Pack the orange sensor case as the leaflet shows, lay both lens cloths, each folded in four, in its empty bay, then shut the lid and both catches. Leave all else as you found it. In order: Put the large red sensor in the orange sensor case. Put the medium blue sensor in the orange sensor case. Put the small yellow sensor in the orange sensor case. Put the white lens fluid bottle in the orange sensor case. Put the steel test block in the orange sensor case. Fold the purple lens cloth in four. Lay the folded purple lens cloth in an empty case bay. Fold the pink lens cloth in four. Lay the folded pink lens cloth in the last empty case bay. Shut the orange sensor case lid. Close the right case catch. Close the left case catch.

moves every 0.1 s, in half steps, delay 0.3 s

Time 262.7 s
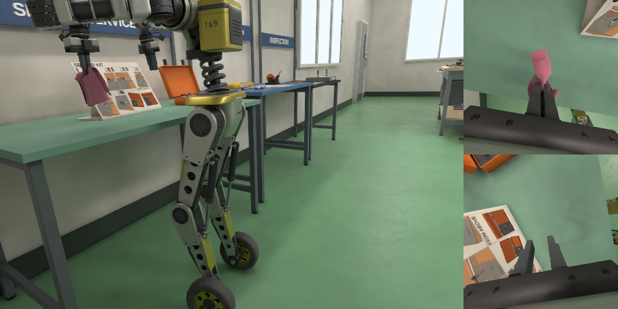C516 R404495635511599513575500434025e461443664 L361498543501600500558500581003e372456473

B500500485
B500500479
B499500473
R502500501 B499500467
L501500503 B499500461
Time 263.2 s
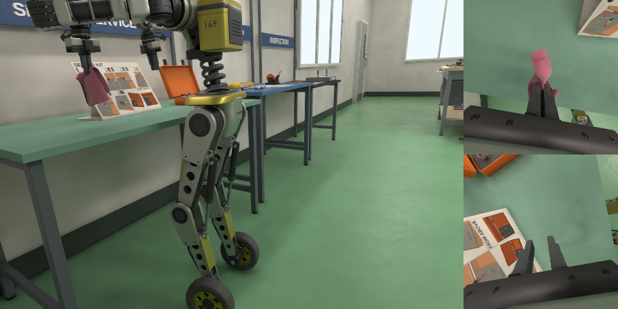C516 R407495637511599512574500432025e464443664 L361498546501600500560500580003e371456476

B500500456
B499500451
B499500446
R502500501 B499500441
B499500437
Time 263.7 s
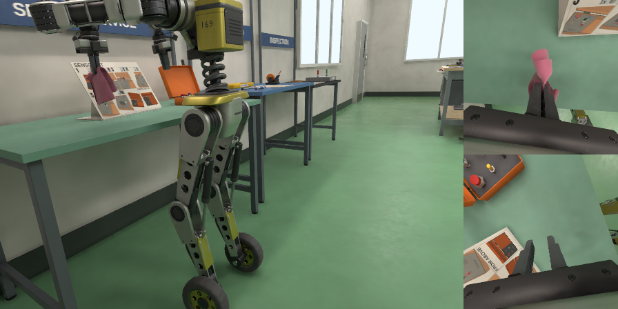C516 R421495645513599511564500423025e481443665 L363498561501600500570500571003e364456491

B499500433
B499500429
B499500426
B499500423
B499500421
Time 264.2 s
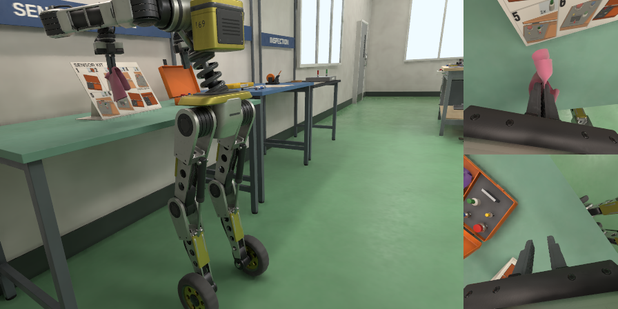C516 R447495655515599508546500411025e510443660 L372498586501600499584500554003e357456517

B499500418
B499500416
L502500501 B498500415
B498500415
B499501414
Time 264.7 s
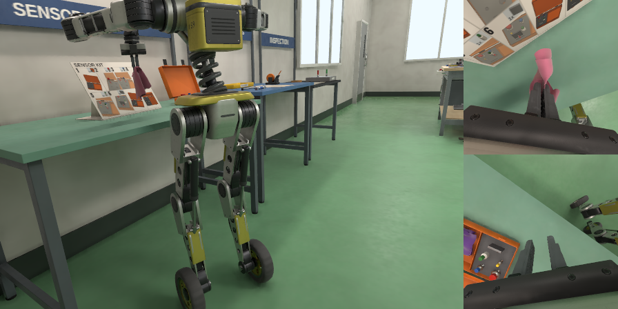C516 R482495658516599503518500402025e545443645 L391498614500600499596500527003e356456552

B499501414
R500500500 B499500414
B499500415
B499500416
B498500418
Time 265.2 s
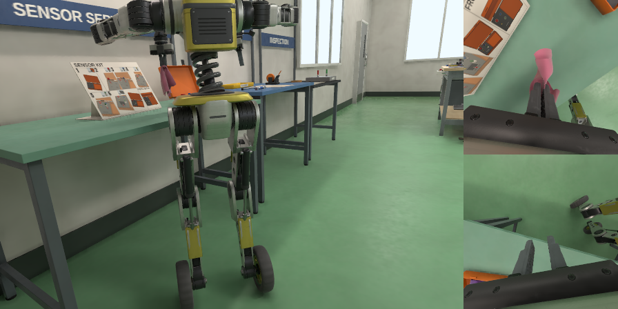C516 R521495650516599498486500401025e576443618 L420498637500600499600500495003e368456590

B498500421
B499500423
B499500426
B499500429
B499500433
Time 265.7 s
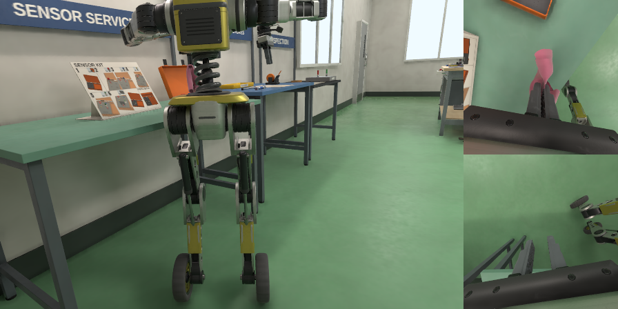C516 R554495630515599493456500410025e596443583 L454498649500600499594500465003e389456620

B499500437
B499500441
L497500501 B499500446
B499500451
R499500502 B500500456
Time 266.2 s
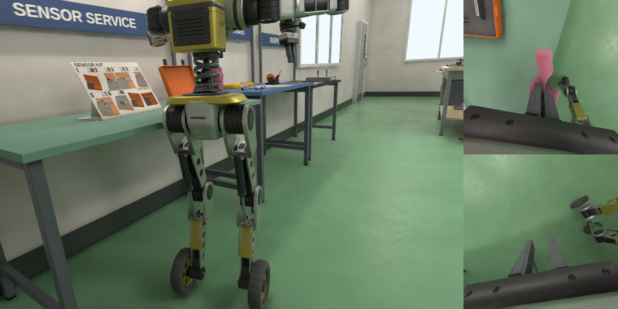C516 R574495609513599490436500423025e604443550 L482498651500600499583500444003e414456640

B500500461
L500500500 B499500467
B499500472
B500500478
R499500502 B500500485
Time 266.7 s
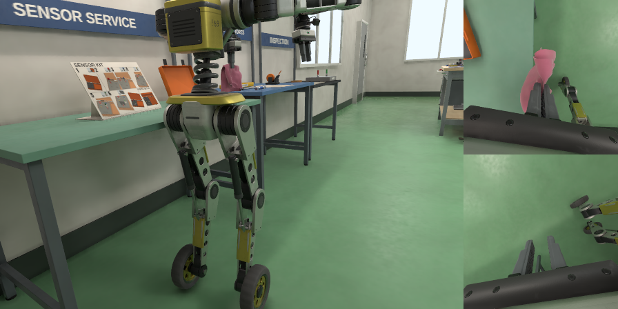C516 R587495588510599487422500438025e605443527 L504498648500600499570500428003e434456649

L499500502 B500500491
B501500496
B508500499
B521500501
B536500500
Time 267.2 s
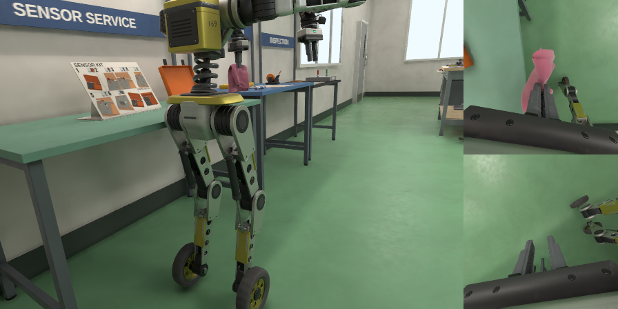C516 R591496580509599487417500444025e604443518 L513498645499600499564500423003e442456652

B548500500
L501502503 B556500499
B561500500
B561500500
B557500500
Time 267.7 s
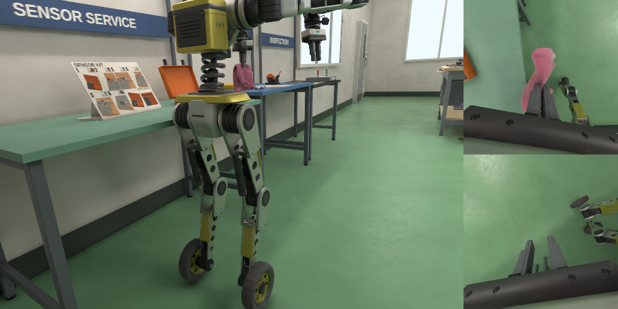C516 R599495591510599487417500444025e612443529 L521498656500600500564500423003e450456663

B550500499
B540500500
B528500500
B514500500
hold
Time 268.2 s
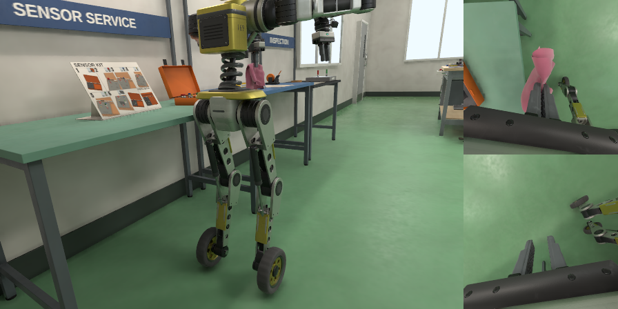C516 R617496616509599486417500444025e631443554 L539498682499600499564500423003e469456688

hold
hold
hold
hold
hold
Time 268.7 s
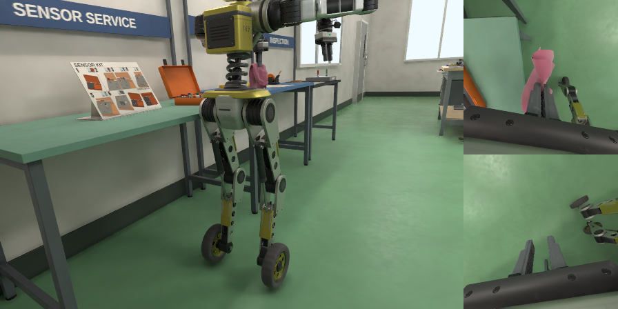C516 R622495622509599486417500444025e635443560 L544498687500600499564500423003e473456694

hold
hold
hold
hold
hold
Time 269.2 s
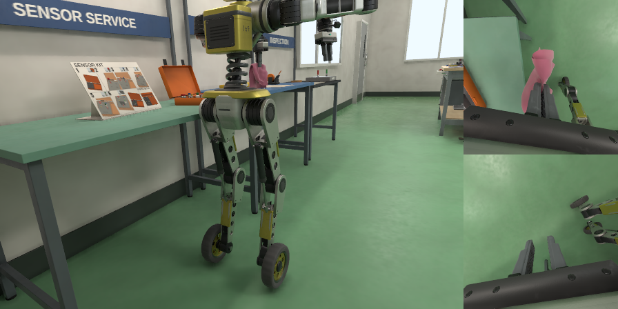C516 R622495622509599486417500444025e635443560 L544498687500600499564500423003e473456694

hold
hold
L483502521500498500500
L463504543500494500500
L441506564501488498500
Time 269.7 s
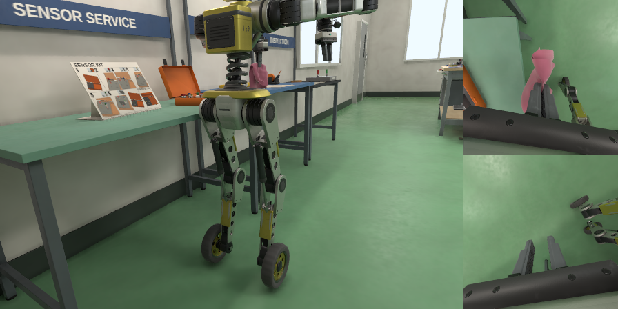C516 R622495622509599486417500444025e635443560 L544498688500600499564500423003e473456694

L429506577503486499500
L421504580500486500500
L416502578499484502500
L412500576499484502500
L411498574499484502500
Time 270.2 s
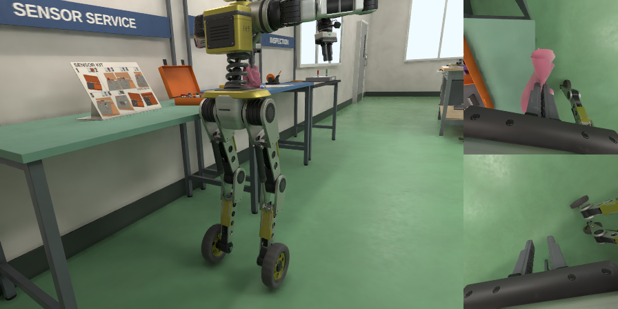C516 R622495622509599486417500444025e635443560 L533499700500600500570500428003e462456693

L410496571499484502500
L407496568499482502500
L406494565500482500500
L404494564500484500500
L404494564502484501500
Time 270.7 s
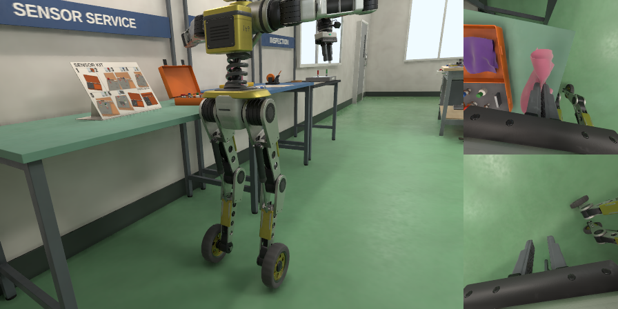C516 R622495622509599486417500444025e635443560 L509499721499600498579500439003e446455690

L408496559503484499500
L426498547504488500500
L448500532504492502500
L474500515
L491498505502498501500
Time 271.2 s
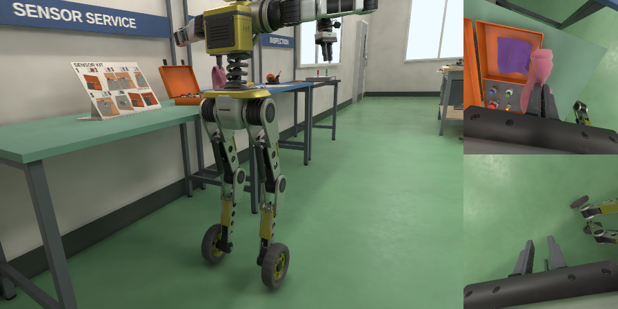C516 R622495622509599486417500444025e635443560 L484498738500600498588499452003e437453685

hold
hold
hold
hold
hold
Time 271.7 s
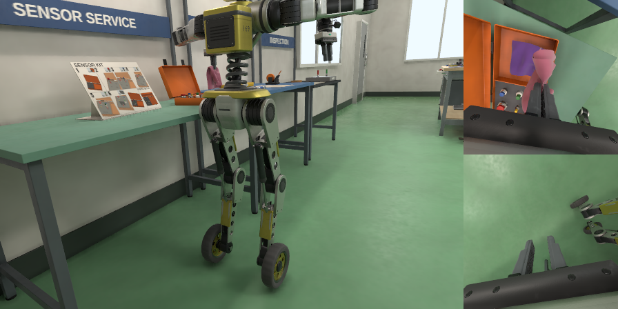C516 R622495622509599486417500444025e635443560 L477498743500600500590500456003e435453685

hold
hold
hold
hold
hold
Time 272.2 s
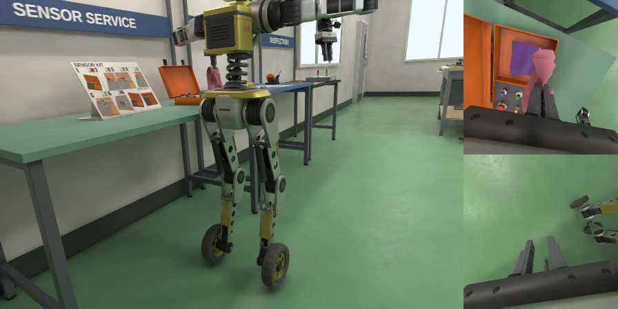C516 R622495622509599486417500444025e635443560 L477498743500600500590500456003e435453685

hold
hold
hold
hold
hold
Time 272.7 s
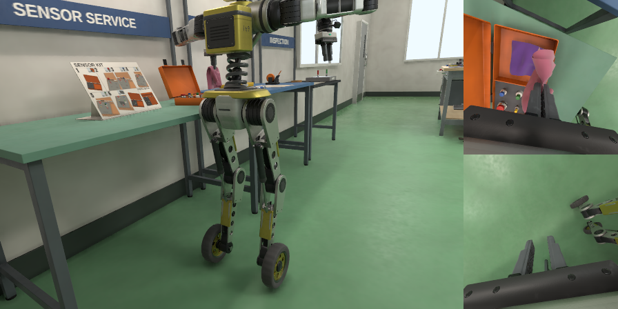C516 R622495622509599486417500444025e635443560 L477498743500600500590500456003e435453685

hold
hold
hold
hold
hold
L497516501
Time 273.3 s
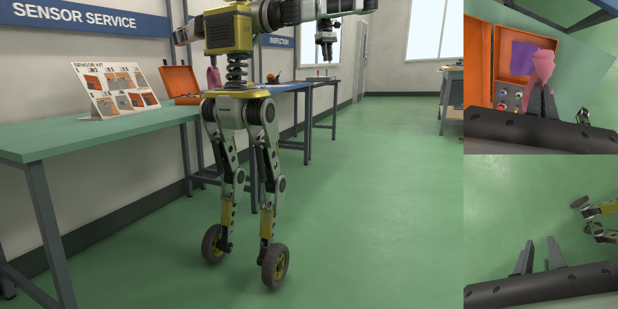C516 R622495622509599486417500444025e635443560 L477498743500600500590500456003e435453685

L494534504
L491552505
L489562506
L484564508
L480562511499498497500
L478560512
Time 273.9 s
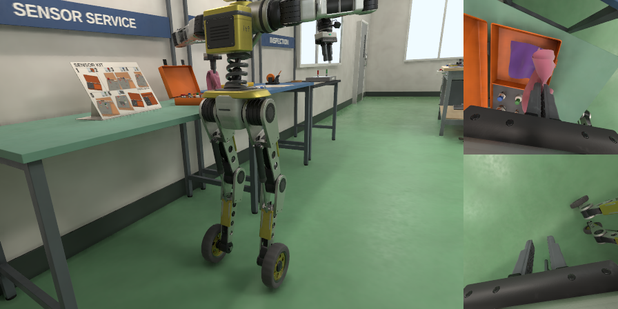C516 R622495622509599486417500444025e635443560 L476506743500600500590500455003e435455684

L473556513499500497500e502508501
L470550514500500496500
L470546516500500496500
L468544515499500497500
L468542515499500497500
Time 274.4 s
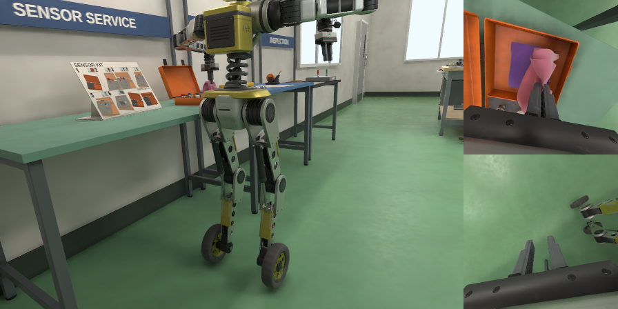C516 R622495622509599486417500444025e635443560 L470522747501600499590498456003e435459684

L468540515499500497500
L468538515499500497500
L469536517499500497500
L470534516499500497500
L476528512499500497500
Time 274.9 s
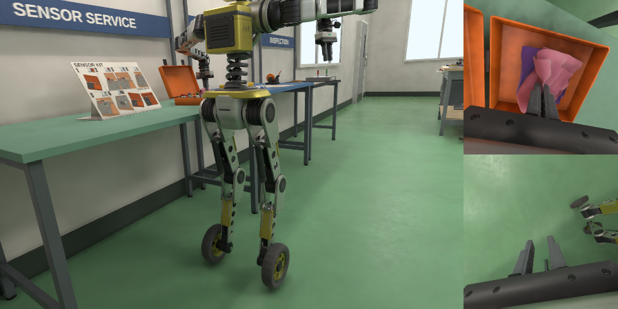C516 R622495622509599486417500444025e635443560 L461534751505600497590495456003e437462685

L484518508501500498517
L491510505
hold
L500500500
hold
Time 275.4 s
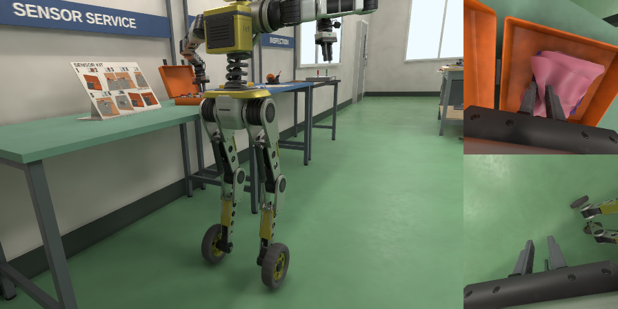C516 R622495622509599486417500444025e635443560 L455541754507600497589492456020e443467686

hold
L500500500500500500506
L491498505
L484498508
L478494511
L476492510
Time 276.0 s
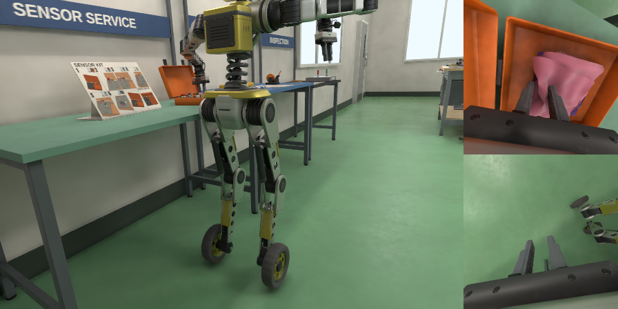C516 R622495622509599486417500444025e635443560 L454541754507600497589492456026e443467687

L486492507
L495496502500500500503
hold
hold
hold
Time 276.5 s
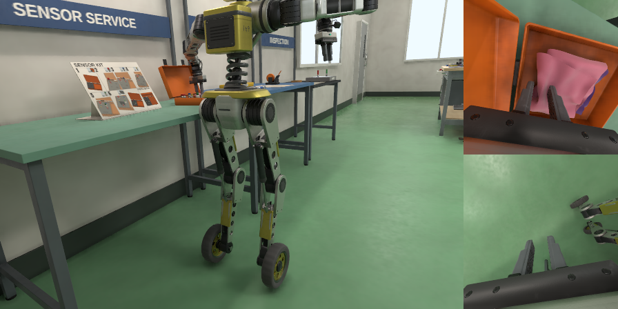C516 R622495622509599486417500444025e635443560 L450539756507600497589492456028e447467688

hold
hold
hold
L497502501
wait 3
L497476501501500503500
L497450501502500505500
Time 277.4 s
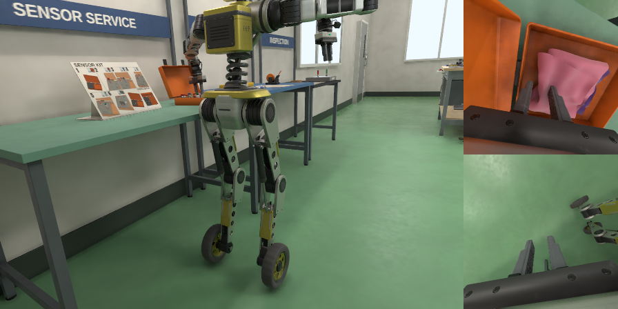C516 R622495622509599486417500444025e635443560 L449540756507600497589492456029e448467688

L495422502503502508500
L499410502502510510508
L511418500500530515500
L523436497497552523509
L520442499493564527500
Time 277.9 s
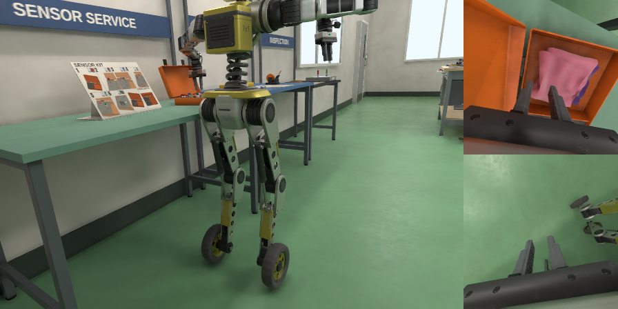C516 R622495622509599486417500444025e635443560 L449527757503600499589497454029e441462687

L505438504491566531509
L489432511490566535500
L476428516489566537507
L466426520487562538500
L455424525488560540500
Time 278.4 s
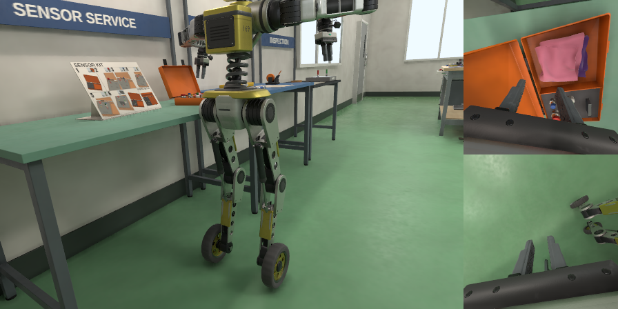C516 R622495622509599486417500444025e635443560 L451509757479598499554511417055e442455688

L448424531488560538500
L444424535489558537500
L440424540490556535500
L441430543493554532500
L452446537495544524500
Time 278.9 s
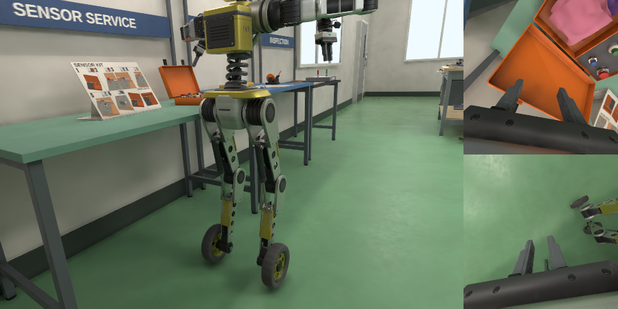C516 R622495622509599486417500444025e635443560 L440488764448585511495510401062e446448690

L467464527496530514500
L483482515500516506500
hold
L500500500
hold
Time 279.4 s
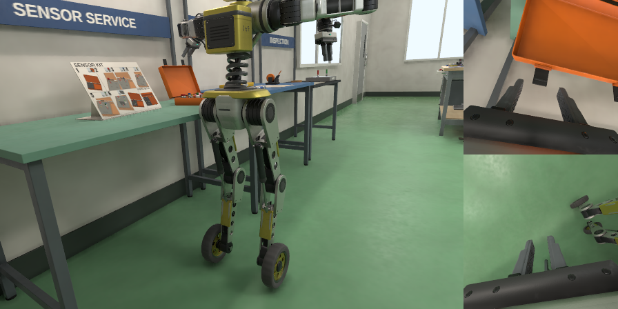C516 R622495622509599486417500444025e635443560 L428474773439574529456500410062e443443688

L499502502
L492508503
L486516507500500500497
L479522509
L476526510500500500492
L476526510
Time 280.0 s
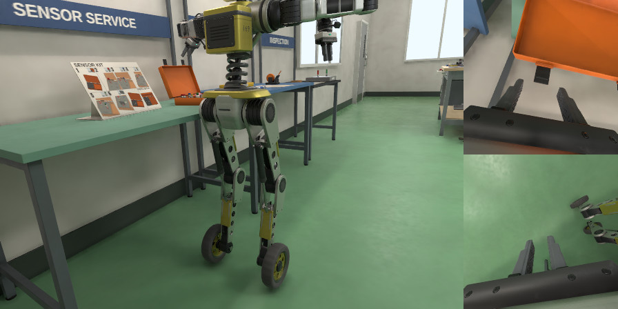C516 R622495622509599486417500444025e635443560 L427474774439573530456500410062e442443688

L478524511500500500497
L484518508
L489512506
L495506502
hold
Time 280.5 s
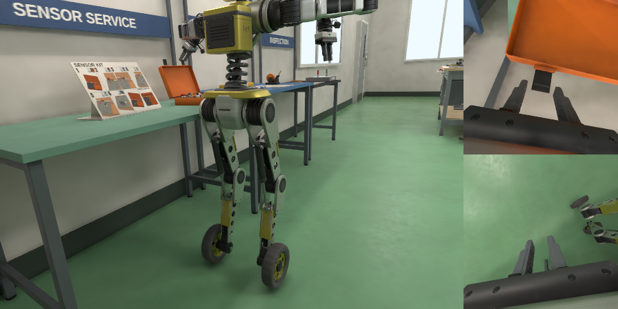C516 R622495622509599486417500444025e635443560 L421481776439573530456500410048e444445689

hold
L500500500500500500460
L500500500500500500460
L500500500500500500469
hold
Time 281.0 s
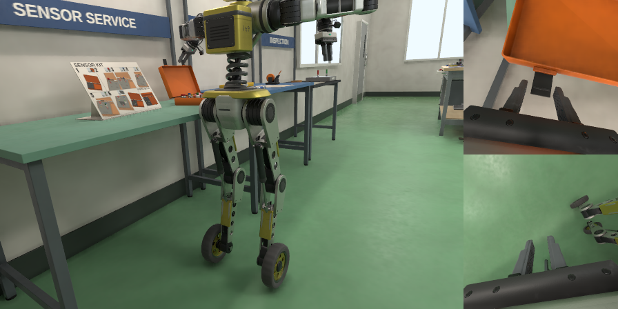C516 R622495622509599486417500444025e635443560 L420482777439573530456500410048e444446689

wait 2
L519494491
L541486480
L567482469
L583484461
L591492458
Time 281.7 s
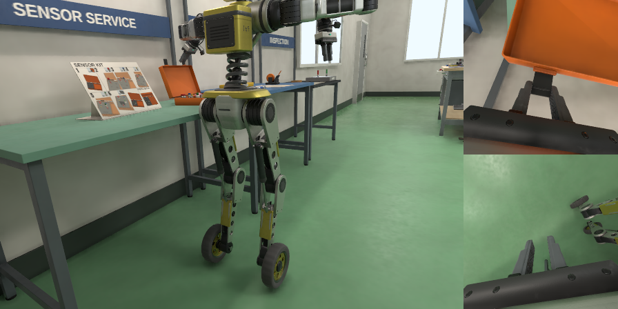C516 R622495622509599486417500444025e635443560 L422481776438572531456500410032e443446689

L591500458
L591510458e507492503
L591518458e511494505
L589526459
L586534460
